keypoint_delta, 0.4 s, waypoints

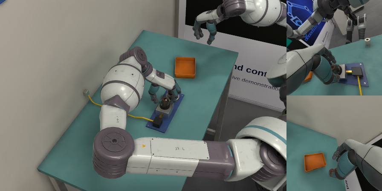R 235 949 1235, 0 100 0, -65 0 76, 41, tips 22 28 153, 30 88 155, 6 89 154. L 32 1048 944, 0 100 2, -100 0 -2, 46, tips 21 -25 153, 30 -91 155, 6 -91 154. Camera 1133, -4 73 68, 100 5 0

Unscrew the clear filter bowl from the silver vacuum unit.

R501500500502500496496500503t500500501i500500500m500500500 L499500505526500543475500447t500498500i500501500
